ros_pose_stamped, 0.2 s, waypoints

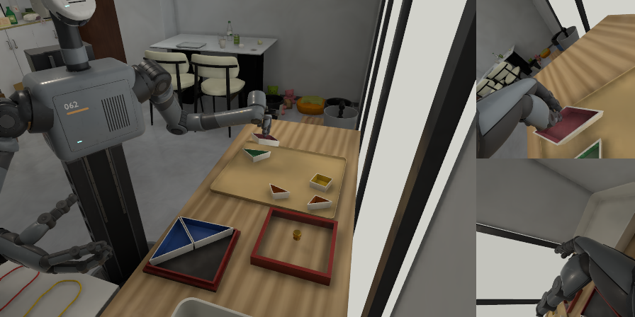R 551 -195 373, 4 98 17, 92 3 -39, 96, tips 17 -13 122, 29 106 123, 6 107 125, -18 107 121. L 169 681 87, 2 -4 -100, 49 -87 4, 0, tips 17 -41 123, 24 -54 124, 6 -54 124, -13 -40 59. Base. Camera 1044 -255 766, -64 56 -54, 67 74 -2
right_pose: {position: {x: 0.5513, y: -0.1946, z: 0.3729}, orientation: {x: -0.544, y: -0.342, z: -0.437, w: 0.629}}
right_gripper: {position: 0.0960}
right_thumb: {thumb_x: 0.0168, thumb_y: -0.0127, thumb_z: 0.1219}
right_index: {index_x: 0.0291, index_y: 0.1060, index_z: 0.1235}
right_middle: {middle_x: 0.0056, middle_y: 0.1070, middle_z: 0.1246}
right_ring: {ring_x: -0.0180, ring_y: 0.1068, ring_z: 0.1211}
left_pose: {position: {x: 0.1686, y: 0.6814, z: 0.0866}, orientation: {x: 0.968, y: 0.251, z: 0.003, w: 0.019}}
left_gripper: {position: 0.0000}
left_thumb: {thumb_x: 0.0166, thumb_y: -0.0412, thumb_z: 0.1229}
left_index: {index_x: 0.0242, index_y: -0.0544, index_z: 0.1244}
left_middle: {middle_x: 0.0056, middle_y: -0.0535, middle_z: 0.1239}
left_ring: {ring_x: -0.0133, ring_y: -0.0405, ring_z: 0.0591}
base: {forward: 0.0000, left: 0.0000, turn_left: 0.000}

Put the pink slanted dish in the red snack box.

right_pose: {position: {x: 0.5512, y: -0.1946, z: 0.3721}, orientation: {x: -0.544, y: -0.342, z: -0.437, w: 0.629}}
left_pose: {position: {x: 0.1901, y: 0.6755, z: 0.1066}, orientation: {x: 0.968, y: 0.249, z: 0.007, w: 0.025}}
left_thumb: {thumb_x: 0.0227, thumb_y: -0.0774, thumb_z: 0.1018}
left_index: {index_x: 0.0221, index_y: -0.0341, index_z: 0.1143}
left_middle: {middle_x: 0.0056, middle_y: -0.0363, middle_z: 0.1133}
left_ring: {ring_x: -0.0132, ring_y: -0.0413, ring_z: 0.0576}
